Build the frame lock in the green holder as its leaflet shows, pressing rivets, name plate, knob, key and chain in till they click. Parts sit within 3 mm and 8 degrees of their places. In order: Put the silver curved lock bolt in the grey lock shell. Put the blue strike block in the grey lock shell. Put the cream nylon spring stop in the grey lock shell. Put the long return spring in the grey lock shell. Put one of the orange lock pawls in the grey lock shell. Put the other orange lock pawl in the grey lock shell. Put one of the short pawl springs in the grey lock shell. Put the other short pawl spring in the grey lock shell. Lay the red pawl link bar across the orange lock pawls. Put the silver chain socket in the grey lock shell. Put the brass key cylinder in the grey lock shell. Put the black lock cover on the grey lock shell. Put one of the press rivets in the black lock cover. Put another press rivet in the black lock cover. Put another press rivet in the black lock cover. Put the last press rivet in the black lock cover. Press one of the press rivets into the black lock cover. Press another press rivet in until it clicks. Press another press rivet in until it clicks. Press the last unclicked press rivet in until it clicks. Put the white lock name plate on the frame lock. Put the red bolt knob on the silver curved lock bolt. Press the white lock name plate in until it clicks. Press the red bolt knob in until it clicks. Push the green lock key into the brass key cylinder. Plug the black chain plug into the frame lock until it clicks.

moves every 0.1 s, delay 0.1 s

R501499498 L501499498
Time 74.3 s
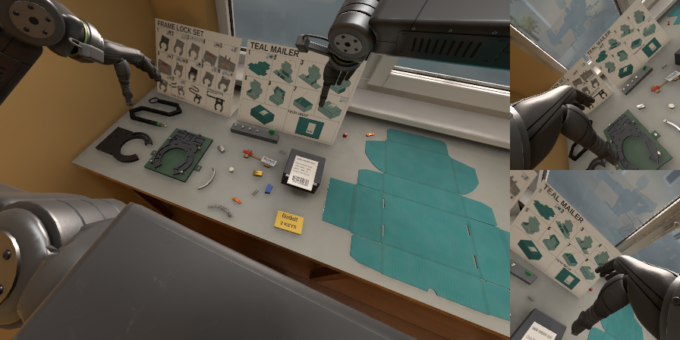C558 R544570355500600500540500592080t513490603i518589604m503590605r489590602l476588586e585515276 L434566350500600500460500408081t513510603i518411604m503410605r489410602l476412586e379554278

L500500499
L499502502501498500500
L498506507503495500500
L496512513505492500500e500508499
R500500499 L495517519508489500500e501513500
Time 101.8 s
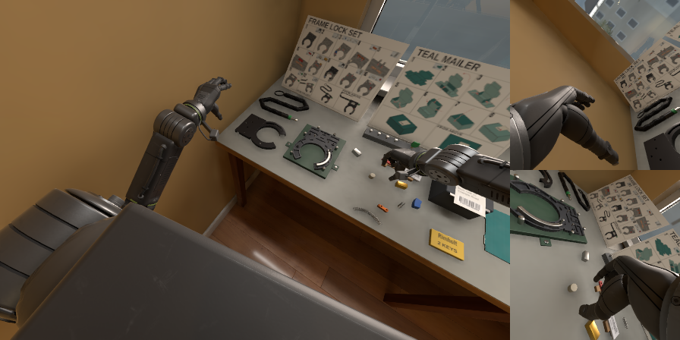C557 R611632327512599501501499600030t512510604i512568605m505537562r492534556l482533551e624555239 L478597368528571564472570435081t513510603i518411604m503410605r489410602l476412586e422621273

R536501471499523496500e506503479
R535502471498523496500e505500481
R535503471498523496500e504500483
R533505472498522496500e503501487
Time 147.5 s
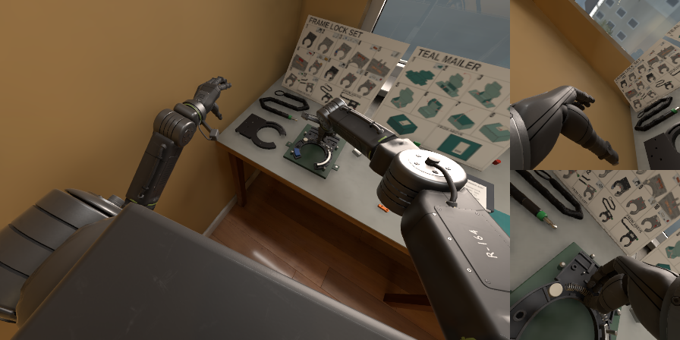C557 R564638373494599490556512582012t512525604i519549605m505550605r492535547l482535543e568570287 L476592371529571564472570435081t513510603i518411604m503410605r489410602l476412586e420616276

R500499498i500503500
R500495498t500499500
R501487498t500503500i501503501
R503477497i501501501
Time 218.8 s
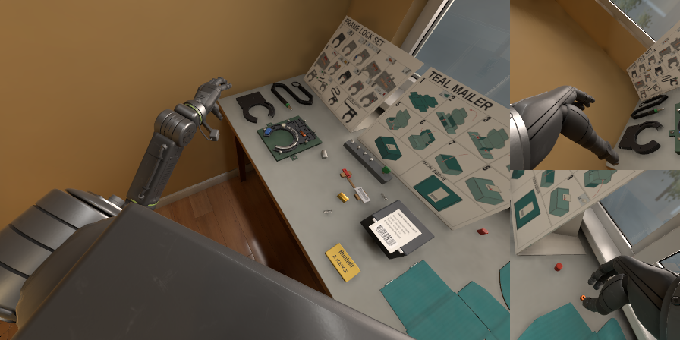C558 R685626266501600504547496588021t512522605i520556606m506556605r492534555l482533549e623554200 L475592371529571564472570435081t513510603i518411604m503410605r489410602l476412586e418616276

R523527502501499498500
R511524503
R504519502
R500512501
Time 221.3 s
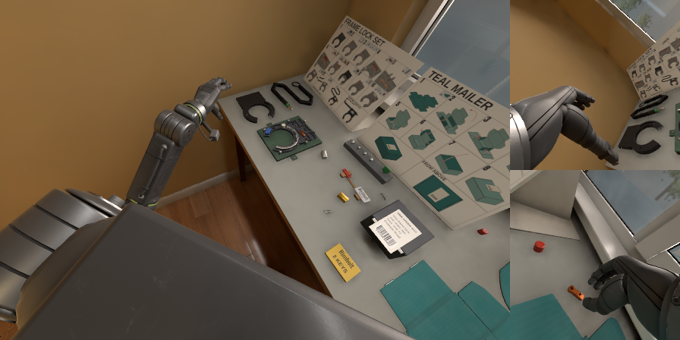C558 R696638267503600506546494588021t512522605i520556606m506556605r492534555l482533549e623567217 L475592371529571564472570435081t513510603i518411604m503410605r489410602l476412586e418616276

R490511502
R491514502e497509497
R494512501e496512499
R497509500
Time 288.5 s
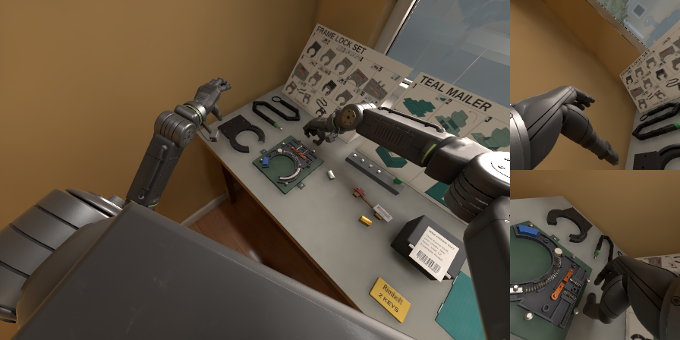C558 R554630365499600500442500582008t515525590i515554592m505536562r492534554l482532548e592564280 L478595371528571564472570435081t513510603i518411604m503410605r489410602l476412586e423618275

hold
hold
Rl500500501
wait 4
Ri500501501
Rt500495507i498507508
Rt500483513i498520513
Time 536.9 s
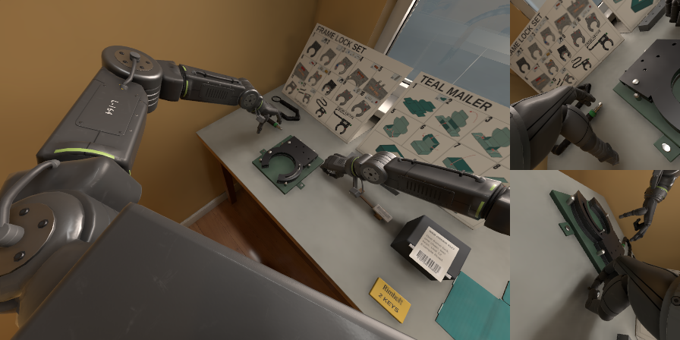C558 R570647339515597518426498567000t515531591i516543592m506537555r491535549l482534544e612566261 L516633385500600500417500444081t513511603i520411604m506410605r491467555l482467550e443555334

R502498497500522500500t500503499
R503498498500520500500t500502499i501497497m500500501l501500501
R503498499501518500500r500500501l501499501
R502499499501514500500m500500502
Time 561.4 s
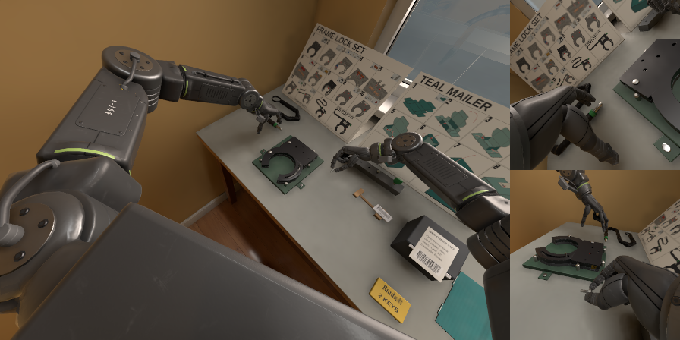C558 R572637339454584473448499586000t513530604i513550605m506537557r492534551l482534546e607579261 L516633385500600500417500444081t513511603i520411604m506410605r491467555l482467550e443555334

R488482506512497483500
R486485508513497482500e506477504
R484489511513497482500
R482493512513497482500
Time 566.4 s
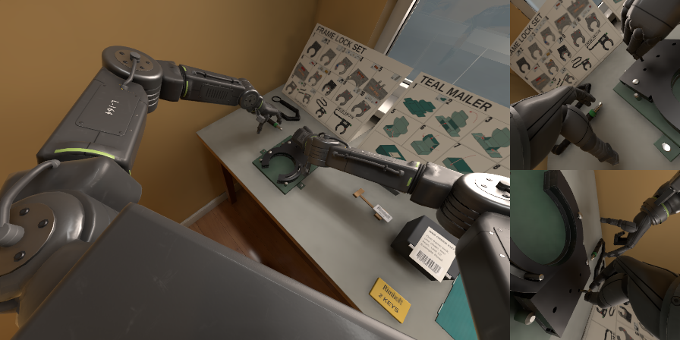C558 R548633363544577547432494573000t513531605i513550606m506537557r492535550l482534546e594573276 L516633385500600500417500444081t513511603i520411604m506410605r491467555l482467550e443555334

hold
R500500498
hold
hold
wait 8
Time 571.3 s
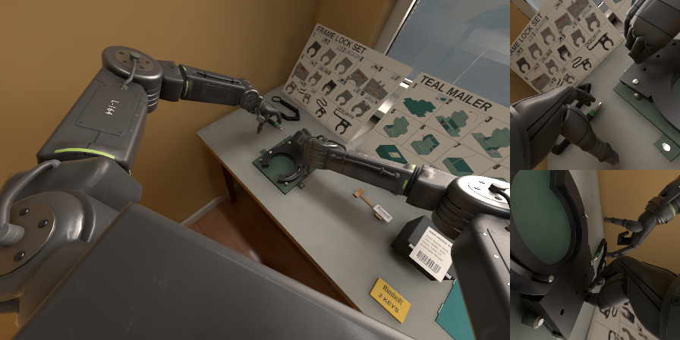C558 R548636363544577547432494573002t513529605i513551606m506537557r492535550l482534546e593575276 L516633385500600500417500444081t513511603i520411604m506410605r491467555l482467550e443555334

Rt500494500i499505500r500500501
Rt500493500m500500502r500500502l500499502
Rt500495500
Rl500499503
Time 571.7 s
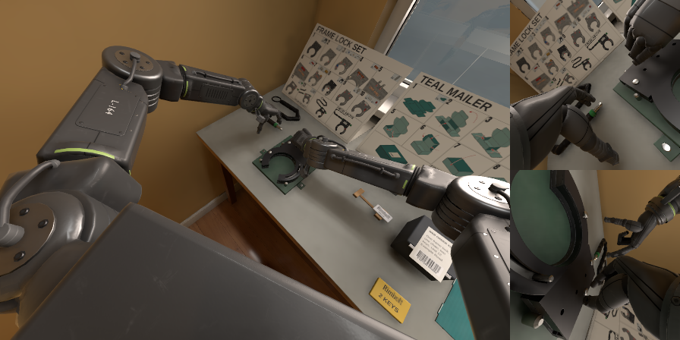C558 R548636363544577547432494573010t513523605i513555606m506537558r492535552l482533547e593575276 L516633385500600500417500444081t513511603i520411604m506410605r491467555l482467550e443555334

Rm500500502r500500502
hold
Rl501500501
Rm500500502r500499501
hold
R501497499e499495503
R501493499r500499501
R500485498t499500499
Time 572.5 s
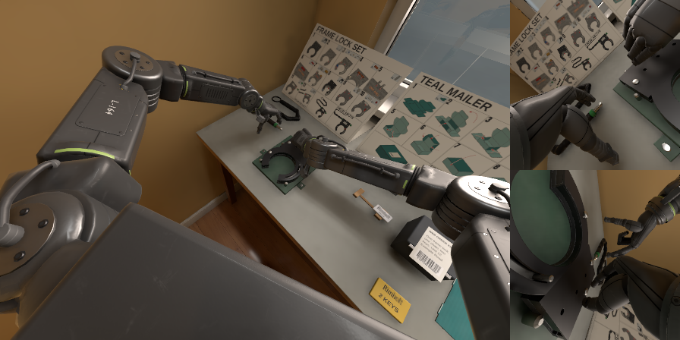C558 R548636363544577547432494573012t513522605i513556606m506537562r492534554l482533550e593575276 L516633385500600500417500444081t513511603i520411604m506410605r491467555l482467550e443555334

R500478498
R501474499
R500477499
R500484499
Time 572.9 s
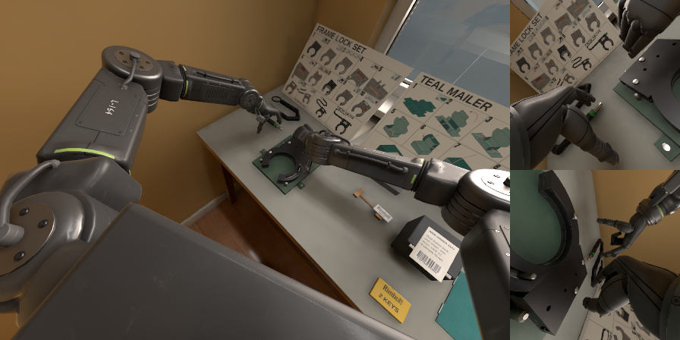C558 R548630363544577547432494573011t512522604i512556606m506537562r492533555l483533550e595570276 L516633385500600500417500444081t513511603i520411604m506410605r491467555l482467550e443554334

hold
hold
hold
hold
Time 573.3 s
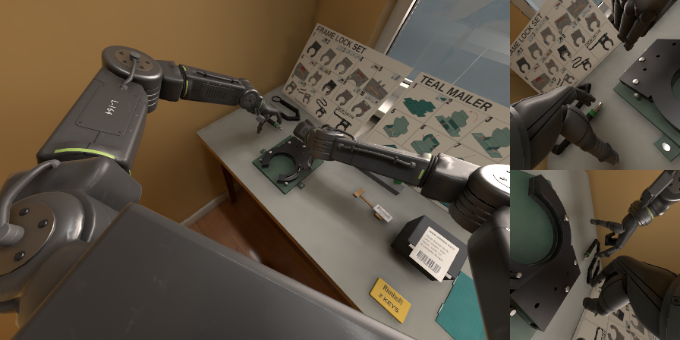C558 R548626363544577547432494573012t512522604i512556606m506537562r492533555l483533550e596568277 L516633385500600500417500444081t513511603i520411604m506410605r491467555l482467550e443555334

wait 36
R509496496499502501500i500501499
R519493492498505503500
R532493487496507505500i500501500
R542495483495509506500e525489482
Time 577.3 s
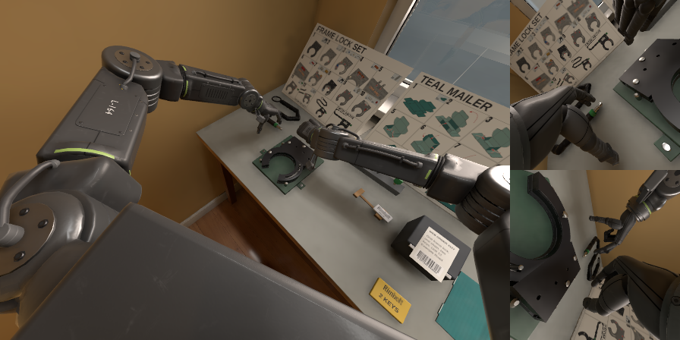C558 R552625362544578545434494575012t512522604i513557605m506537562r492533555l483533550e598567275 L516633385500600500417500444081t513511603i520411604m506410605r491467555l482467550e443554333

R550499480494511508500
R556503478493512509500
R559505477493512510500
R560505477494513510500
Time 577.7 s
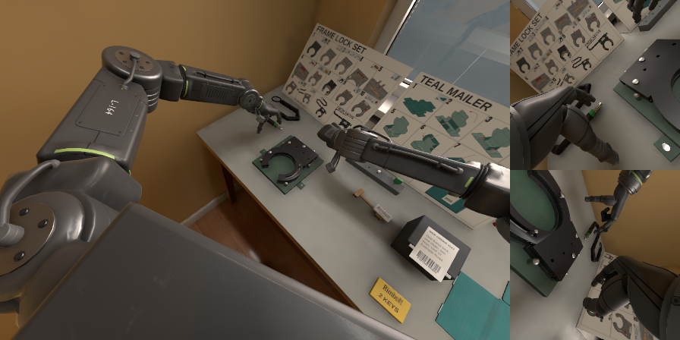C558 R568625356541585534445494583012t512522604i513557606m506537562r492533555l483533550e607564268 L516633385500600500417500444081t513511603i520411604m506410605r491467555l482467550e443555334

R560505477494513510500e525493469
R560506477495513510500e522493470
R560506476495513510500
R559506476495512511500
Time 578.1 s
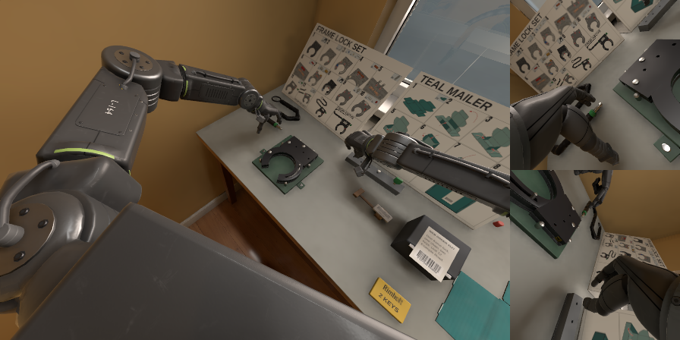C558 R588627348534591522458493591012t512522604i513557606m506537562r492533555l483533550e616562257 L516633385500600500417500444081t513511603i520411604m506410605r491467555l482467550e443554334

R555506478496512510500
R550506480497511509500
R542506484497509508500
R534507486498507506500
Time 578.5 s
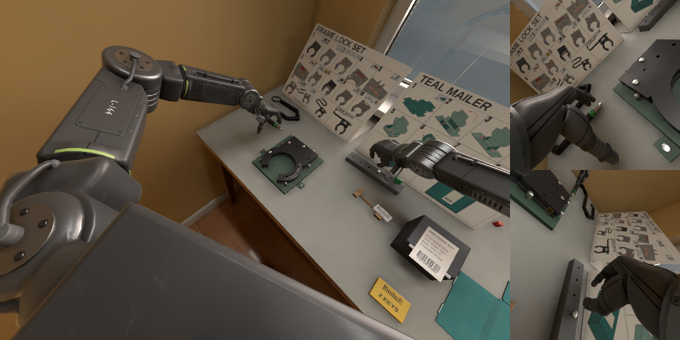C558 R606630341526596514471494596012t512522604i513557606m506537562r492533555l483533550e622561247 L516633385500600500417500444081t513511603i520411604m506410605r491467555l482467550e443555334

R524506490499505505500
R516505493499504503500e501499498
R508502496e500497501
hold
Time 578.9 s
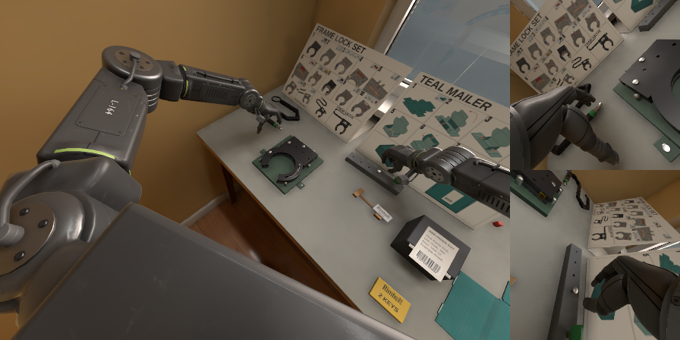C558 R614632337521597511478494597012t512522604i513557606m506537562r492533555l483533550e623561243 L516633385500600500417500444081t513511603i520411604m506410605r491467555l482467550e443555334

hold
R499500499
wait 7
R499499498
hold
hold
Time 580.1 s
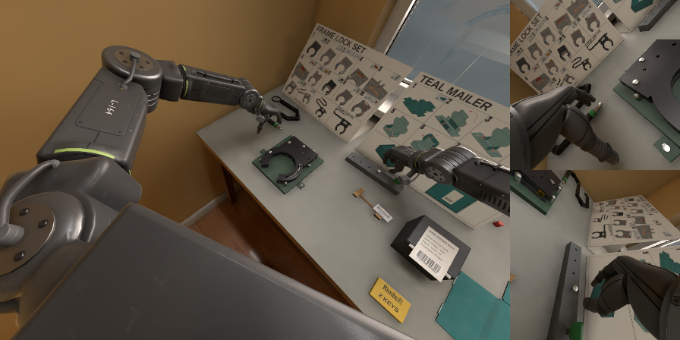C558 R615632337521597511478494597012t512522604i513557606m506537562r492533555l483533550e623560243 L516633385500600500417500444081t513511603i520411604m506410605r491467555l482467550e443554334

hold
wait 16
R495503500
R491508500
R488514500
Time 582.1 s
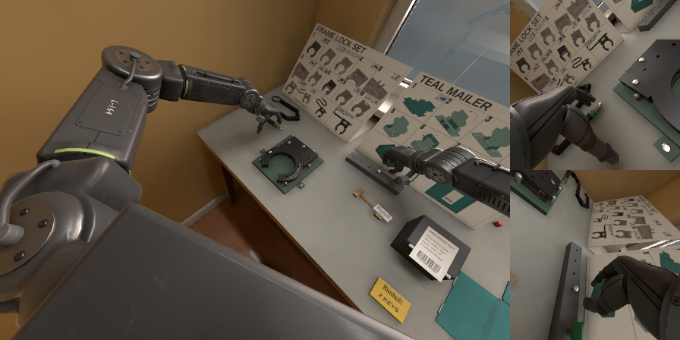C558 R614633337521597511478494597012t512522604i513557606m506537562r492533555l483533550e623560243 L516633385500600500417500444081t513511603i520411604m506410605r491467555l482467550e443554334

R489516499
R492515499
R495511499501500501500
hold
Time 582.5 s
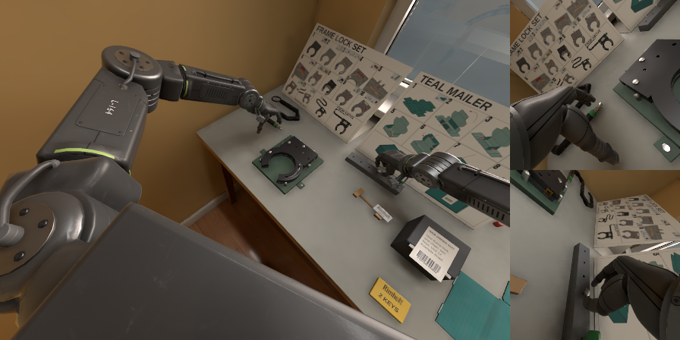C558 R611638337521597510478494597012t512522604i513557606m506537562r492533555l483533550e622563244 L516633385500600500417500444081t513511603i520411604m506410605r491467555l482467550e443554334

hold
R499500499500500500500
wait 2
Rt500501501i500497500
Rt500504501i500494500
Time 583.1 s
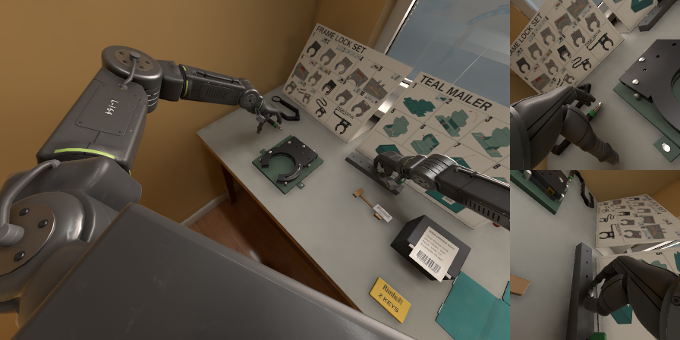C558 R611639337520597511478494597012t512522604i513557606m506537562r492533555l483533550e622565244 L516633385500600500417500444081t513511603i520411604m506410605r491467555l482467550e443554334

Ri500494500
Rt501506500i501493500
Rt500507500i501493500
Rt500506500i501493500
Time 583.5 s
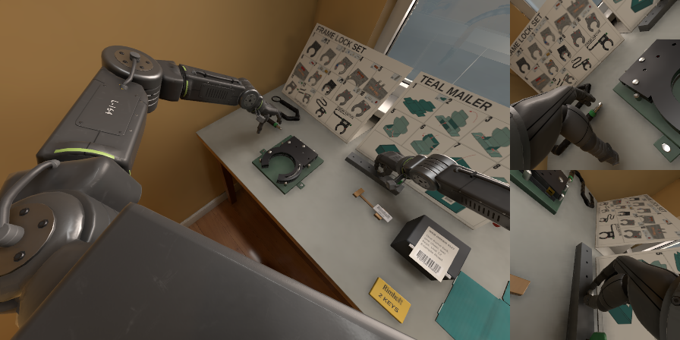C558 R611639337520597511478494597004t513527605i513550606m506537562r492533555l483533550e622565244 L516633385500600500417500444081t513511603i520411604m506410605r491467555l482467550e443554334

Rt500503499i500496499
Rt501505497i501494497m500500498r500501499l500500499
Rt501505498m500500497r500500498l500500498
Rt501506498r500500497
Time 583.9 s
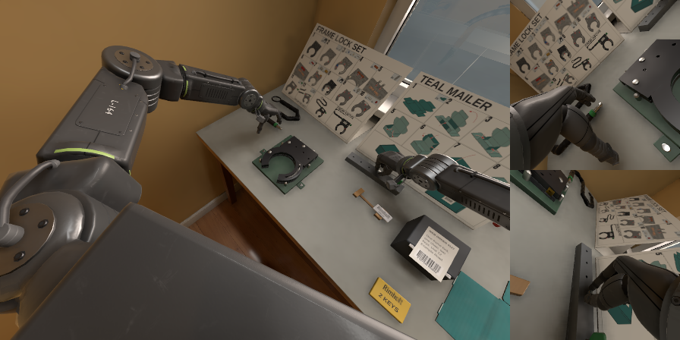C558 R611639337520597511478494597001t513528605i513548606m506537561r492534555l482533549e622565245 L516633385500600500417500444081t513511603i520411604m506410605r491467555l482467550e443555334

Rm500500497l500500498
hold
hold
Rr499501499l500501499
hold
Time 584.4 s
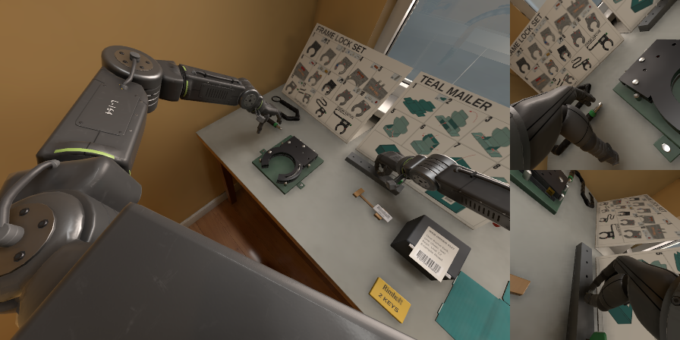C558 R611639337520597511478494597001t513528605i513548605m506537558r491534552l482534546e622565244 L516633385500600500417500444081t513511603i520411604m506410605r491467555l482467550e443554334

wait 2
R500497499
R500495499
R499492499
R499490499
R499488499
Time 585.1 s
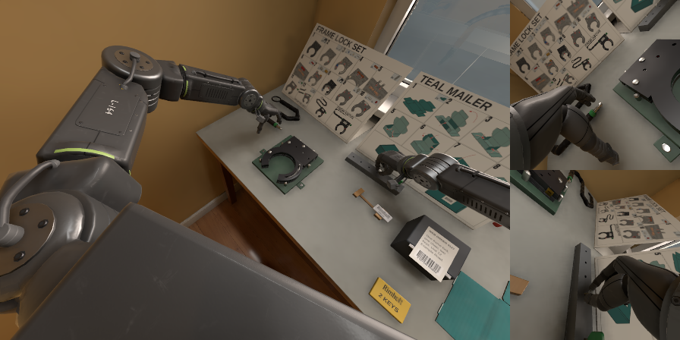C558 R611638337520597511478494597001t513528605i513548605m506537558r491534551l482534546e622564244 L516633385500600500417500444081t513511603i520411604m506410605r491467555l482467550e443554334

R499486499
R498486499
R495486500
R486488503499500500500
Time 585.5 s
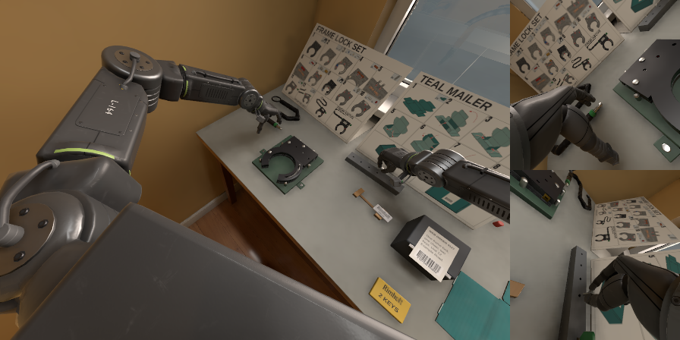C558 R610634337520597511478494597001t513528605i513548605m506537558r491534551l482534546e623562243 L516633385500600500417500444081t513511603i520411604m506410605r491467555l482467550e443554334

R474490505
R459493509498500499500e491500520
R449495511497500499500e487502527
R443497512497500499500e484502531
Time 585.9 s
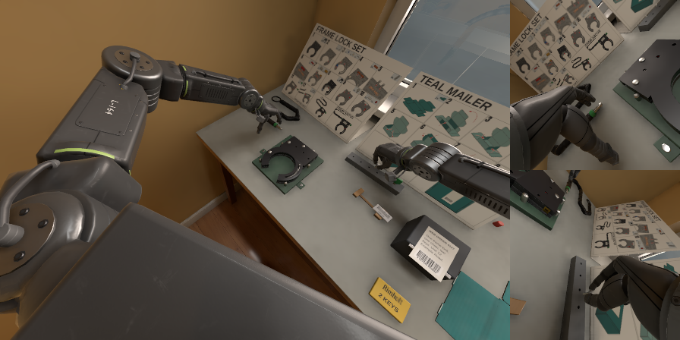C558 R603631339521597510478495597001t513528605i513548605m506537558r491534551l482534546e622561246 L516633385500600500417500444081t513511603i520411604m506410605r491467555l482467550e443554334

R441498512497500499500
R441498512
R441498512497500500500
R441498512497500500500
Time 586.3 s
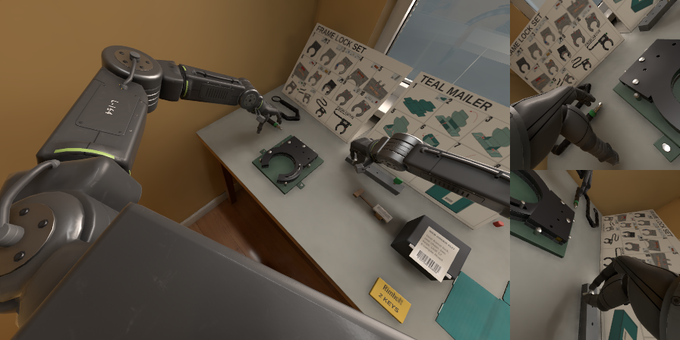C558 R584630343522597506478499598001t513528605i513548605m506537558r491534551l482534546e616562256 L516633385500600500417500444081t513511603i520411604m506410605r491467555l482467550e443554334

R441498512497499500500e469502537
R445499512498499499500
R450500510498500499500
R459503508
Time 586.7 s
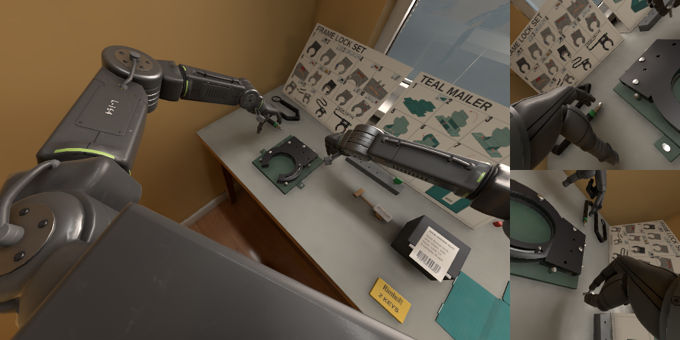C558 R565630348522597503478502597001t513528605i513548605m506537558r491534551l482534546e607564268 L516633385500600500417500444081t513511603i520411604m506410605r491467555l482467550e443554334

R467504506499500500500
R476505504
R484504502
R491502501500500500500
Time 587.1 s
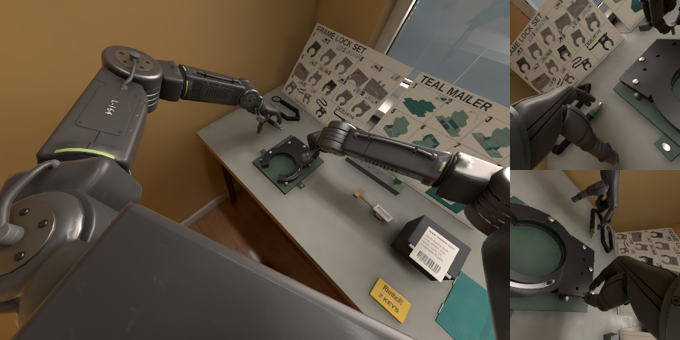C558 R553631350523597501478504597001t513528605i513548605m506537558r491534551l482534546e599566275 L516633385500600500417500444081t513511603i520411604m506410605r491467555l482467550e443554333

hold
R499500499
hold
hold
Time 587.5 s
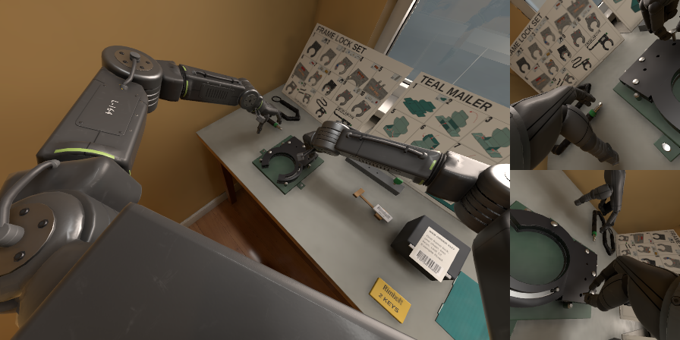C558 R550632351523597501478504598001t513528605i513548605m506537558r491534551l482534546e597567276 L516633385500600500417500444081t513511603i520411604m506410605r491467555l482467550e443555334

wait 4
R501499499
hold
hold
R501499498
hold
hold
hold
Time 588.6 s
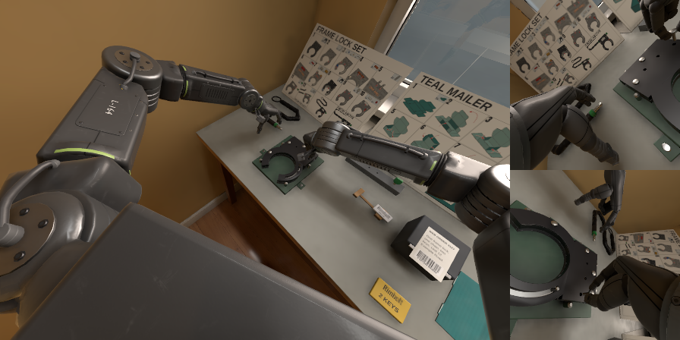C558 R551632351523597501478504597001t513528605i513548605m506537558r491534551l482534546e597567276 L516633385500600500417500444081t513511603i520411604m506410605r491467555l482467550e443554334

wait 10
R500500500
R500502500
R500503500
R500503499
R501503499
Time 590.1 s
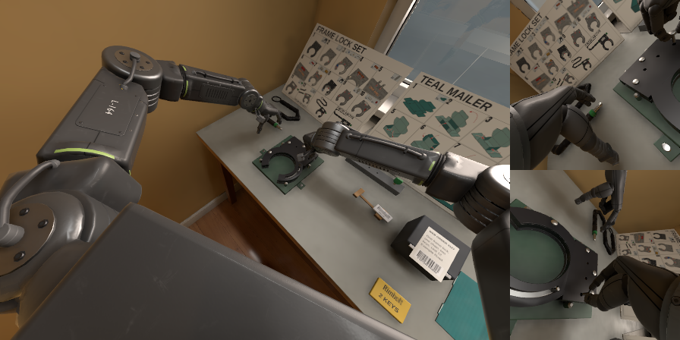C558 R551633351523597501478504597001t513528605i513548605m506537558r491534551l482534546e597567276 L516633385500600500417500444081t513511603i520411604m506410605r491467555l482467550e443554334

Rt502506498i501496499
R500502499
R500502499
hold
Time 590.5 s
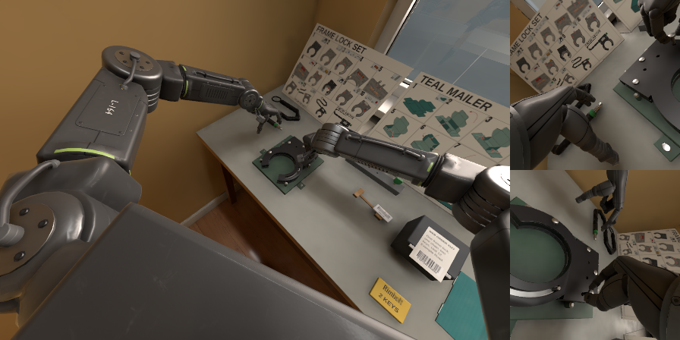C558 R551634351523597501478504597001t514529604i514549606m506537558r491534551l482534546e597568276 L516633385500600500417500444081t513511603i520411604m506410605r491467555l482467550e443555334

Rt500504499
hold
hold
hold
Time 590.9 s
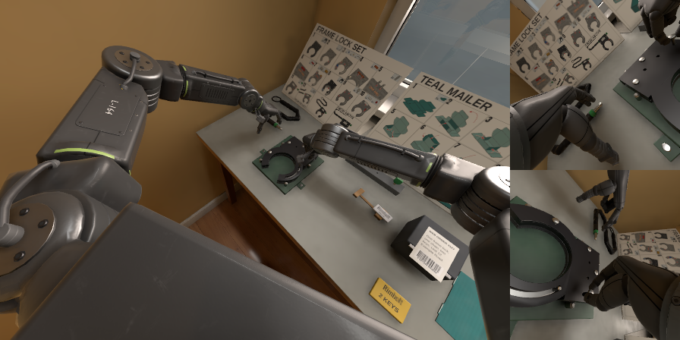C558 R551634351523597501478504597001t514529604i514549606m506537558r491534551l482534546e597568276 L516633385500600500417500444081t513511603i520411604m506410605r491467555l482467550e443555334

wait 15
R500500498
R501501498
R501502498
R501503499
R500503499
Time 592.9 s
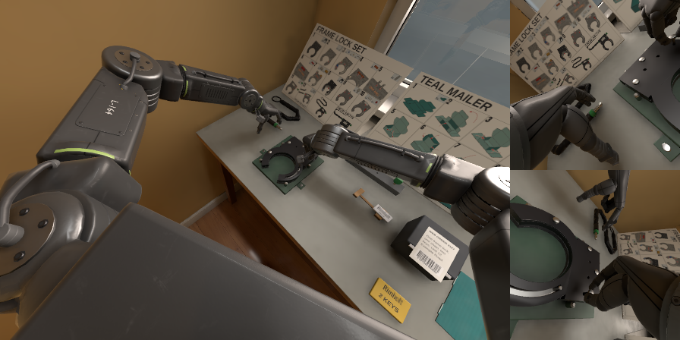C558 R551635351523597501478504597001t514529604i514549606m506537558r491534551l482534546e597568276 L516633385500600500417500444081t513511603i520411604m506410605r491467555l482467550e443555334

hold
R500501498
hold
hold
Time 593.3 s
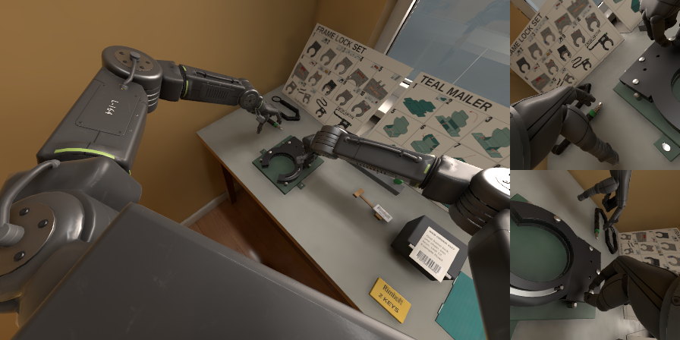C558 R551636351523597501478504597001t514529604i514549606m506537558r491534551l482534546e597569276 L516633385500600500417500444081t513511603i520411604m506410605r491467555l482467550e443554334

hold
hold
Rt499504499i500494498
hold
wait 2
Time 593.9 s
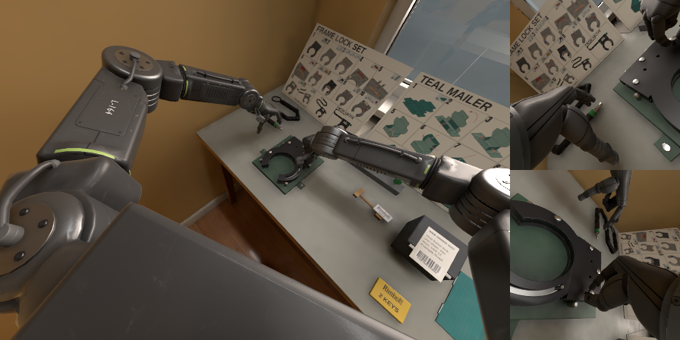C558 R551636351523597501478504597001t513528604i513548605m506537558r491534551l482534546e597569276 L516633385500600500417500444081t513511603i520411604m506410605r491467555l482467550e443555334

hold
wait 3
Rt500504499i500496499
Rt500501500i500499500
Rt500499500i500501500
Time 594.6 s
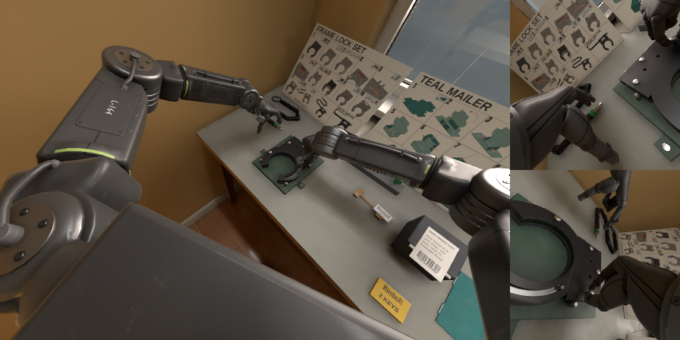C558 R551636351523597501478504597001t513528604i513548605m506537558r491534551l482534546e597569276 L516633385500600500417500444081t513511603i520411604m506410605r491467555l482467550e443555334

Rt500499500i500501500
Rt500498500i500502500
Rt500497500i499503500
Rt500496500i499504500
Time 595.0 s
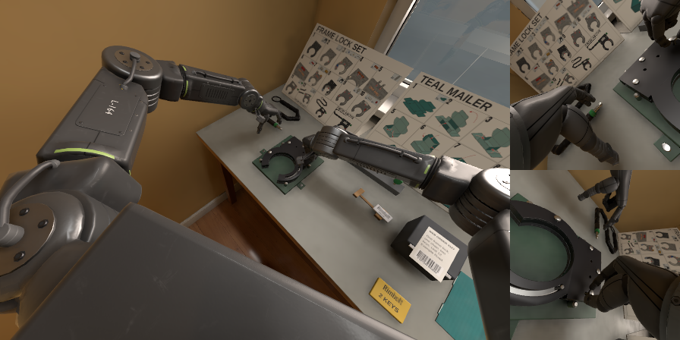C558 R551636351523597501478504597004t512527605i513550606m506537558r491534551l482534546e597569276 L516633385500600500417500444081t513511603i520411604m506410605r491467555l482467550e443555334

Rt500498500i499504500m500500502r500500502l500500501
Ri500503500
Rl500500501
Rm499500502r500500502l500500501
